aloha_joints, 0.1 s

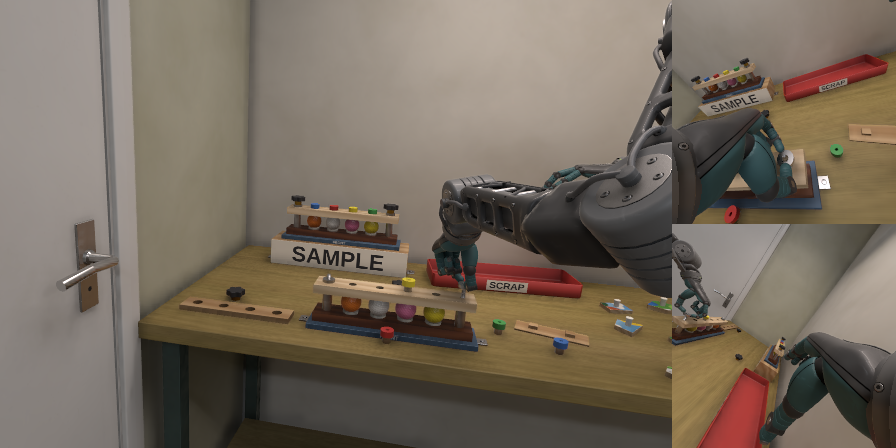R joints -29 2 30 139 72 -74 -54, 355 -261 1097, 38 32 -87, 67 55 50, 96, tips 15 -12 123, 21 106 124, 4 106 125, -13 107 122. L joints -17 53 -16 126 53 -49 4, 354 203 968, -13 -19 -97, -84 55 1, 10, tips 17 -29 107, 18 -63 108, 6 -45 62, -10 -43 56. Torso joints 527. Base. Camera -74 962 1263, 70 -68 -22, -68 -73 6
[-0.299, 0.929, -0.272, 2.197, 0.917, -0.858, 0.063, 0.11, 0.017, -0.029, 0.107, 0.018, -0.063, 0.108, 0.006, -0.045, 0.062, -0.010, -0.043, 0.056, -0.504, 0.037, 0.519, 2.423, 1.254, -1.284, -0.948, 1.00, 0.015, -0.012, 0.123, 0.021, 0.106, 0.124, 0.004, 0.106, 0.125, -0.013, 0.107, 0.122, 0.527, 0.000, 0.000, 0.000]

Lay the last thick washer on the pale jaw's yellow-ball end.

[-0.256, 0.922, -0.294, 2.196, 0.903, -0.924, 0.091, 0.00, 0.018, -0.035, 0.104, 0.020, -0.054, 0.104, 0.006, -0.045, 0.062, -0.010, -0.042, 0.057, -0.502, 0.038, 0.520, 2.422, 1.254, -1.284, -0.947, 1.00, 0.015, -0.012, 0.123, 0.021, 0.106, 0.124, 0.004, 0.106, 0.125, -0.013, 0.107, 0.122, 0.527, 0.000, 0.000, 0.000]
